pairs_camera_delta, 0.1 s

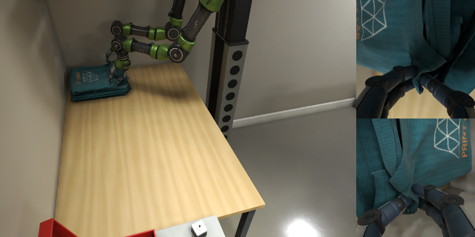R -455 -373 1664, -60 71 37, -75 -34 -57, 0, tips 0 -10 145, 12 3 146, -12 4 147. L -387 -235 1514, -55 73 40, 79 29 54, 0, tips 0 12 146, 12 -6 147, -12 -5 148. Base. Camera 1716, 1 -77 -64

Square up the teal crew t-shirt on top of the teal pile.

R: position x=-3 y=+1 z=+0 rotation rx=-0.1 ry=+0.3 rz=-0.4 thumb thumb_x=+0 thumb_y=+33 thumb_z=-22 index index_x=+0 index_y=-25 index_z=-16 middle middle_x=+0 middle_y=-28 middle_z=-18 | L: position x=-5 y=+3 z=+1 rotation rx=+0.3 ry=+0.6 rz=-0.8 grip=-1 thumb thumb_x=+0 thumb_y=-36 thumb_z=-23 index index_x=+0 index_y=+27 index_z=-17 middle middle_x=+0 middle_y=+29 middle_z=-18
